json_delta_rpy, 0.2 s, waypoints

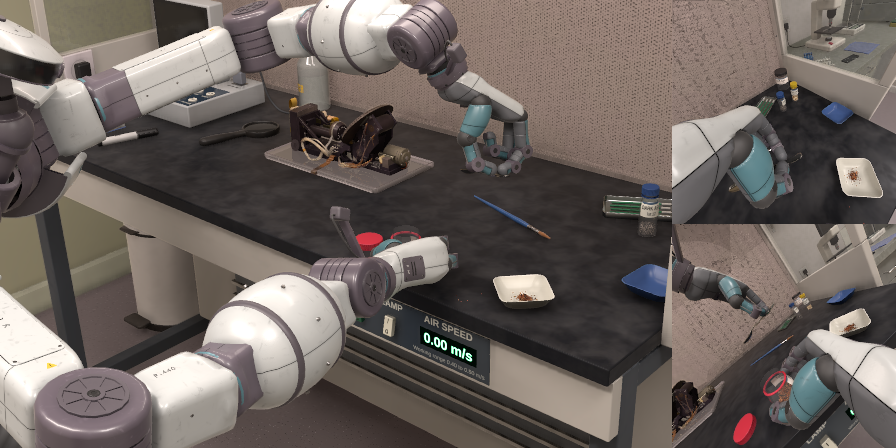R 759 46 36, -13 92 -37, 99 13 0, 44, tips 23 23 153, 30 87 154, 6 88 154. L 900 100 138, 0 -34 -94, -88 -44 16, 0, tips 24 -45 134, 28 -66 136, 9 -55 84. Camera 749 -1368 744, -6 91 -42, 100 5 -5

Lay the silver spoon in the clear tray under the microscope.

{"right": {"position": {"x": 0.2, "y": 0.2, "z": -0.8}, "rotation": {"roll": -0.1, "pitch": 0.1, "yaw": 0.0}, "grip": 0.25, "thumb": {"thumb_x": 1.5, "thumb_y": 32.1, "thumb_z": -8.1}, "index": {"index_x": -0.6, "index_y": -18.9, "index_z": -5.0}, "middle": {"middle_x": 0.1, "middle_y": -12.5, "middle_z": -3.9}}, "left": {"position": {"x": -27.9, "y": 46.2, "z": -5.6}, "rotation": {"roll": 6.5, "pitch": -1.8, "yaw": 3.5}, "thumb": {"thumb_x": -0.3, "thumb_y": -3.4, "thumb_z": -1.4}, "index": {"index_x": 0.9, "index_y": 5.8, "index_z": -3.7}, "middle": {"middle_x": 0.0, "middle_y": 0.0, "middle_z": 0.1}}}
